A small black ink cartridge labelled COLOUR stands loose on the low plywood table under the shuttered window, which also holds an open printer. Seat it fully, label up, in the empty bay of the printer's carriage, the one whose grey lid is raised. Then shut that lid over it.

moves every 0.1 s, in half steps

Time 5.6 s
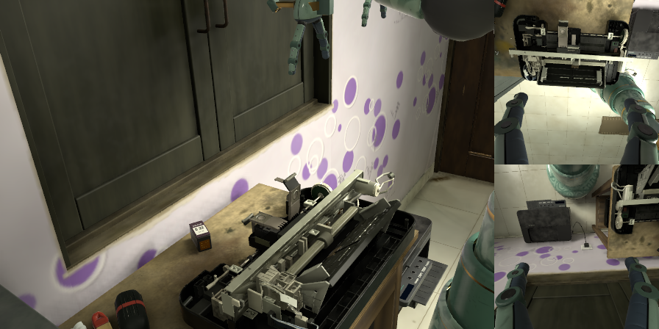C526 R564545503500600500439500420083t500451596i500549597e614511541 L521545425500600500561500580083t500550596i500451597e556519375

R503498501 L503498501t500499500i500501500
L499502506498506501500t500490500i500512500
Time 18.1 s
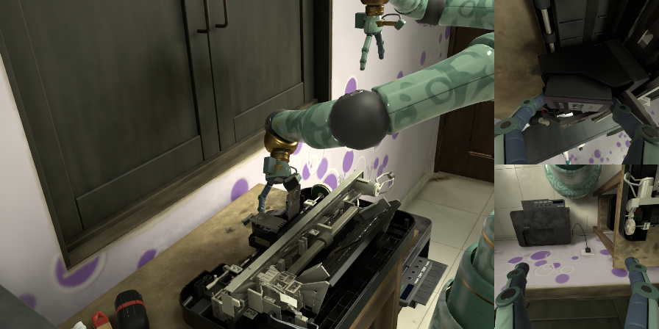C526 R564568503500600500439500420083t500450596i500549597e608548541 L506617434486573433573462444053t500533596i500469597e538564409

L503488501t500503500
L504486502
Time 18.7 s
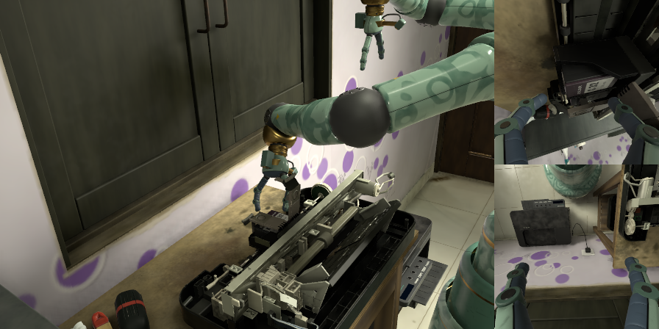C526 R564568503500600500439500420083t500450596i500549597e608548541 L503616436480576438576472442055t500534596i500468597e538563409

L489512512515500519500t500498500
L496512508512500514500
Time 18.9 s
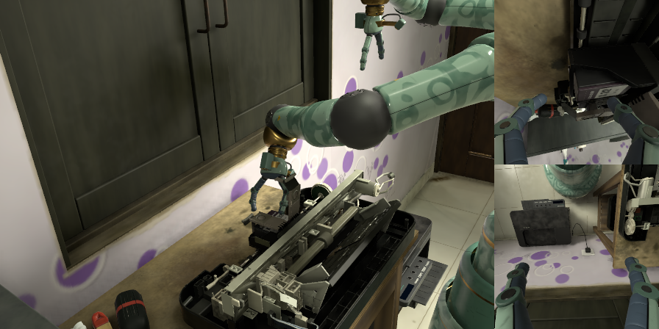C526 R564568503500600500439500420083t500450596i500549597e608548541 L502617437475577441578480440054t500533596i500468597e539564409

L501510502506500508500
L506506498
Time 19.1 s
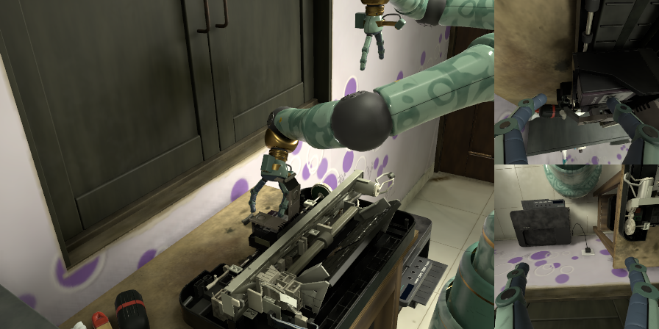C526 R564568503500600500439500420083t500450596i500549597e608548541 L502618438473577443578482440054t500533596i500468597e539564408

L508500494
L510502493
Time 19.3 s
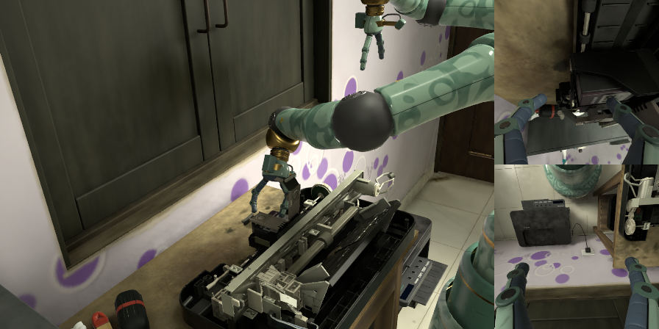C526 R564568503500600500439500420083t500450596i500549597e608548541 L502618437473577442578482440054t500533596i500468597e539564408

L510498493501500502500t500505500i500495500
L511484498502500503500t500506500
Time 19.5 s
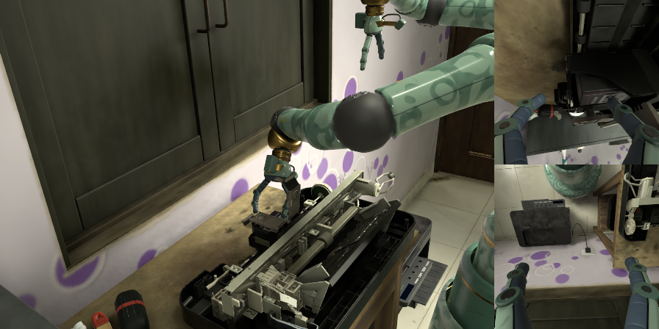C526 R564568503500600500439500420083t500450596i500549597e608548541 L503618437473577443578483440058t500535596i500466597e539564407

L515466504506500508500t500507500
L528442517513500516500t500502500
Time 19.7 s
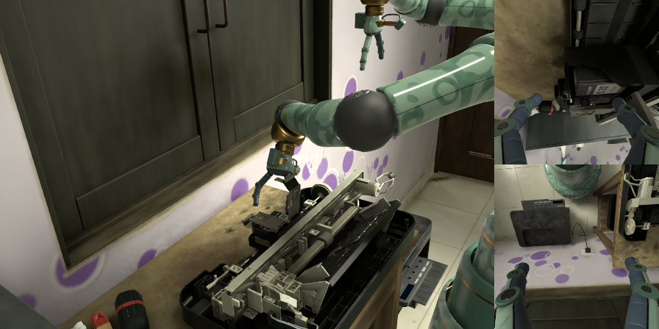C526 R564568503500600500439500420083t500450596i500549597e608548541 L505613438470578445579488440065t500539596i500464597e539563405

L542430520517500522500
L546438493518500524500
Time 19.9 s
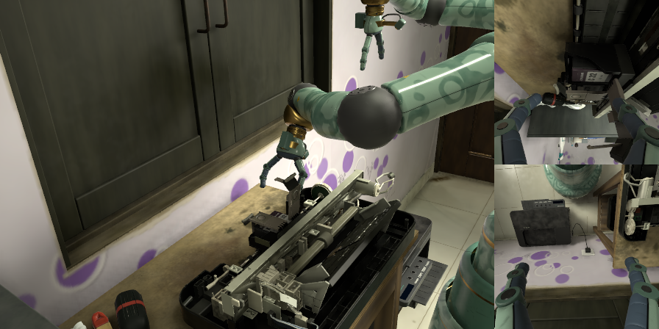C526 R564568503500600500439500420083t500450596i500549597e608548541 L509606440463579451579499439064t500538596i500463597e540561402

L539454462516500521500t500499500
L513474455511498512500
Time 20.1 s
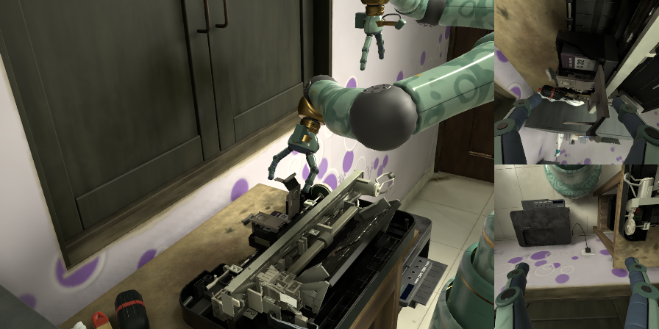C526 R564568502500600500439500420083t500450596i500549597e608548541 L513602434457579455579508439064t500538596i500463597e542558394

L490492466
L488498482
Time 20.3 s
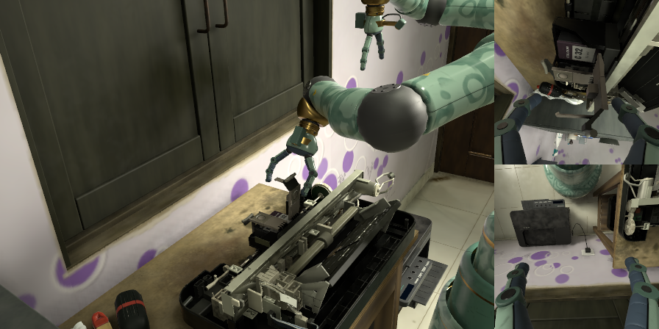C526 R564568503500600500439500420083t500450596i500549597e608548541 L511602431457579455579509440064t500538596i500463597e544557391

L497498495
hold
L503498501
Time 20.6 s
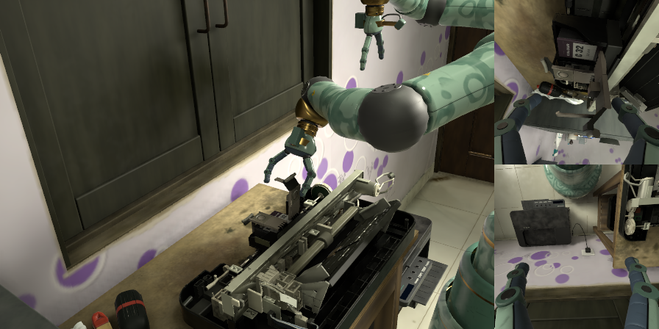C526 R564568503500600500439500420083t500450596i500549597e608548541 L510602431457579455579509440064t500538596i500463597e544557390

L501498502
L493496507
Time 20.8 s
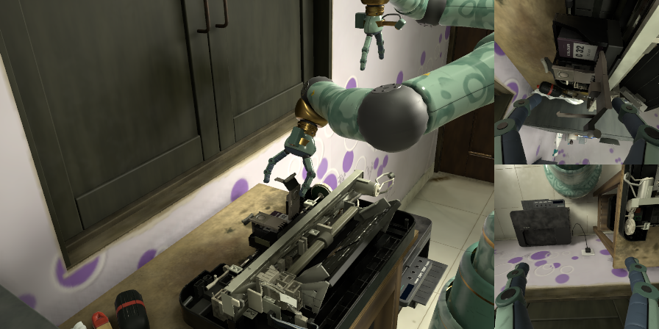C526 R564568503500600500439500420083t500450596i500549597e608548541 L510602431457579455579509440064t500538596i500463597e544557390

L482494517498502501500e487494523
L473496525e483498533
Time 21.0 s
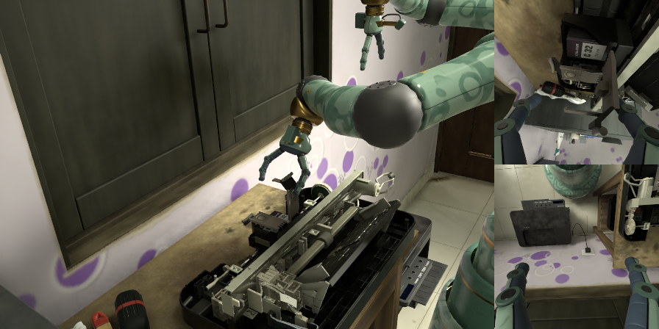C526 R564568503500600500439500420083t500450596i500549597e608548541 L507601434457578455579509439064t500538596i500463597e543556392

L467502529500500500500
L466514528
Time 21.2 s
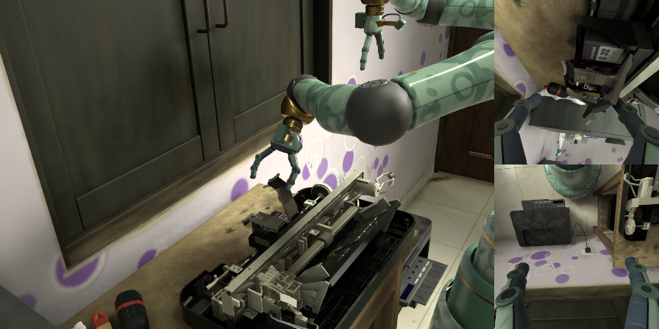C526 R564568503500600500439500420083t500450596i500549597e608548541 L503602437457578455579508439064t500538596i500463597e541557396

L469522525
L476526521
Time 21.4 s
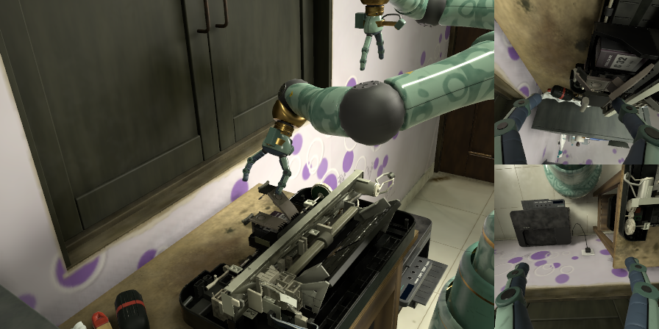C526 R564568503500600500439500420083t500450596i500549597e608548541 L499605439457578455579508439064t500538596i500463597e540558400

L482530517
L489528512
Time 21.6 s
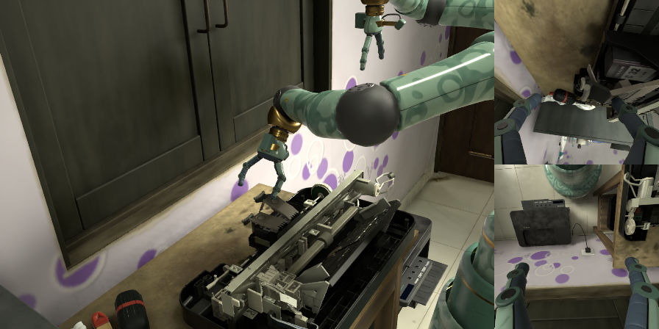C526 R564568503500600500439500420083t500450596i500549597e608548541 L497609441457578455579508439064t500538596i500463597e539560403

L496524508
L498518504
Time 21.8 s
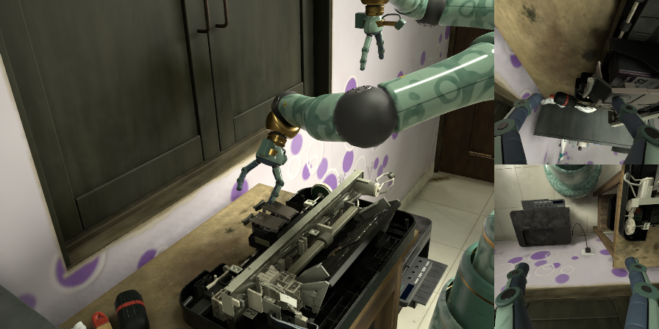C526 R564568503500600500439500420083t500450596i500549597e608548541 L497611442457578455579508439064t500538596i500463597e539561404

L501514502
L503508501
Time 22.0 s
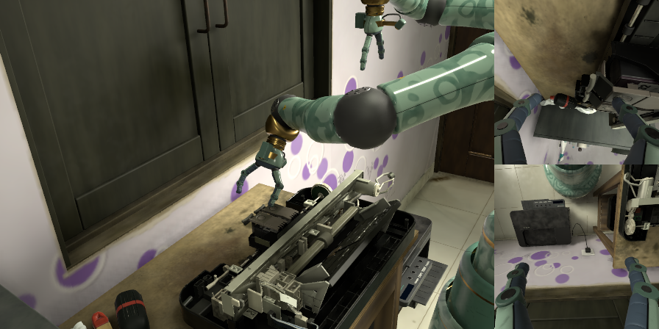C526 R564568503500600500439500420083t500450596i500549597e608548541 L496612442457578455579508439064t500538596i500463597e539562405

hold
hold
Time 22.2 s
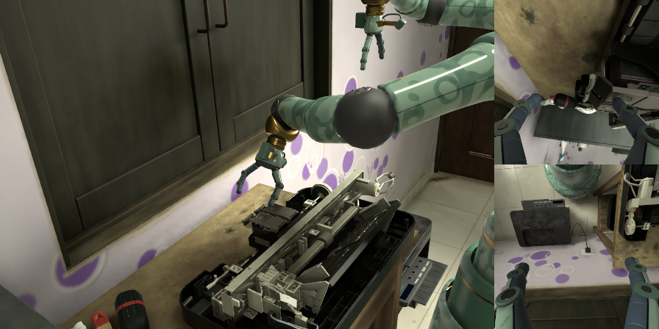C526 R564568503500600500439500420083t500450596i500549597e608548541 L496612442457578455579508439064t500538596i500463597e539562405

L503492501t500510500i500488500
L506478498t500513500
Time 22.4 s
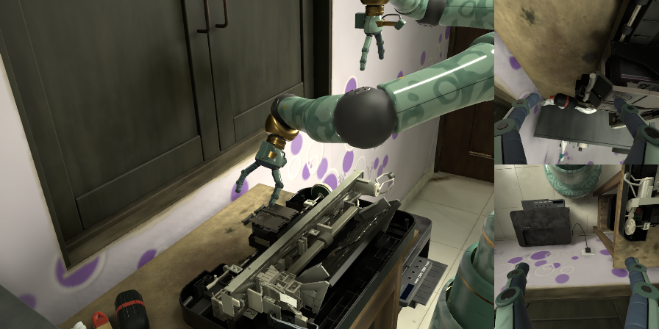C526 R564568503501600500439500420083t500450596i500549597e608548541 L497611442457578455579508439075t500543596i500457597e539562405

L516454499t500512500i500490500
L528436498t500505500
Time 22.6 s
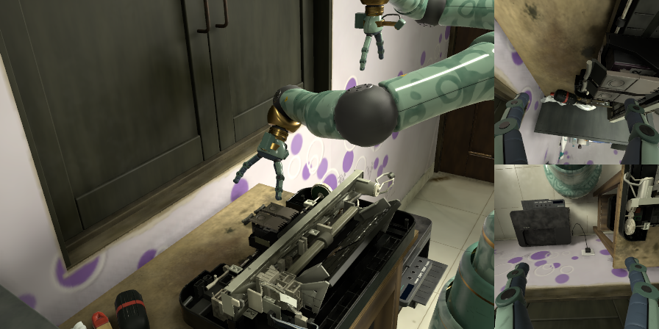C526 R564568503500600500439500420083t500450596i500549597e608548541 L498606442457578455579508439083t500551596i500451597e539560403

L535430498t500500501
L539434501t500498500
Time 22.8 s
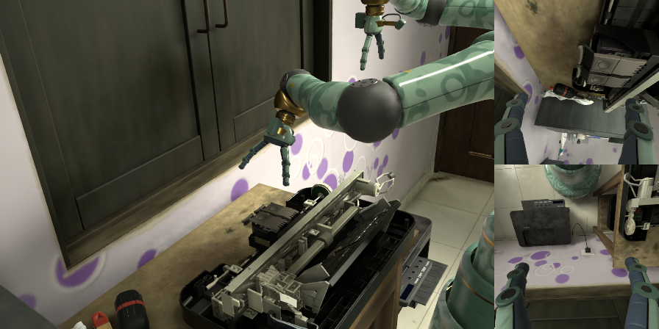C526 R564568503500600500439500420083t500450596i500549597e608548541 L502598442457578455579509439083t500551597i500451597e539558401

L532450501t500499500
L522468500
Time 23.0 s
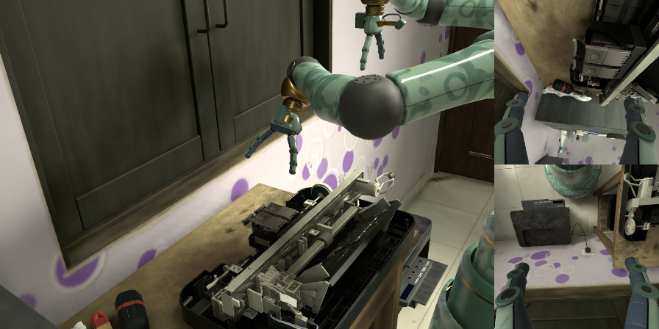C526 R564568503500600500439500420083t500450596i500549597e608548541 L505594442457578455579509439083t500550597i500451597e540556400

L512484499
hold
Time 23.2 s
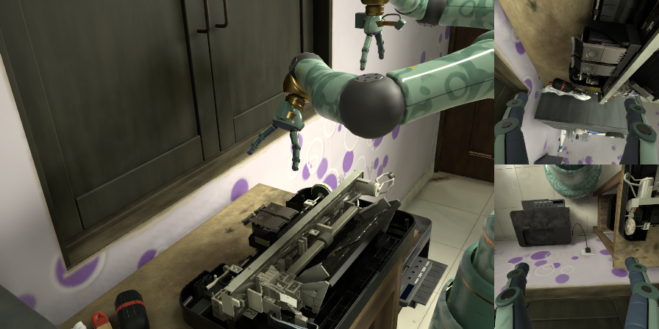C526 R564568503500600500439500420083t500450596i500549597e608548541 L506593441457578455579508439083t500550596i500451597e540556400

hold
hold
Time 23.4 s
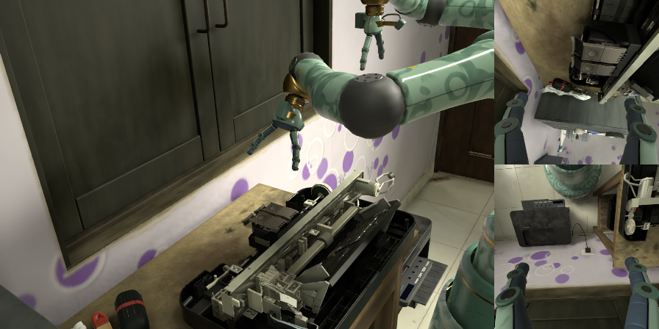C526 R564568503500600500439500420083t500450596i500549597e608548541 L506593441457578455579508439083t500550596i500451597e540556400

hold
hold
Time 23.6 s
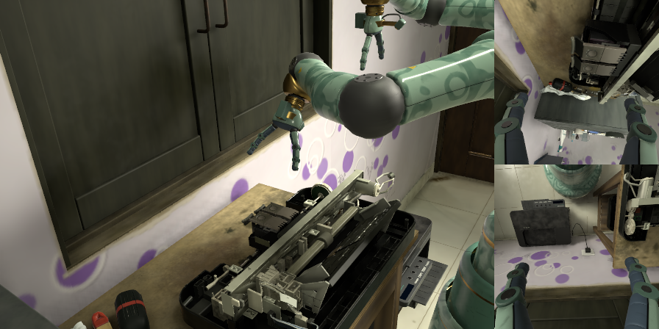C526 R564568503500600500439500420083t500450596i500549597e608548541 L506593441457578455579508439083t500550596i500451597e540556400

hold
hold
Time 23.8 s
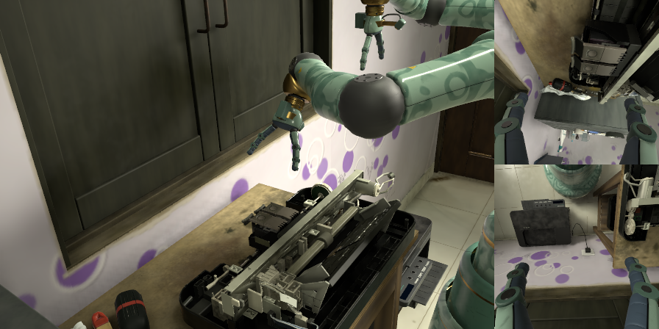C526 R564568503500600500439500420083t500450596i500549597e608548541 L506593441457578455579508439083t500550596i500451597e540556400

done
